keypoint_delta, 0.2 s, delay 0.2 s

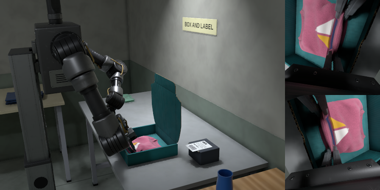R -83 748 1384, 34 90 28, 85 -42 32, 7. L -125 750 1488, 42 90 7, -85 42 -33, 6. Base. Camera 781, -1 30 95, 100 4 0

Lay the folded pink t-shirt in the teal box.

R506499502484507494517491506 L507498503487506495511495504 B500500500
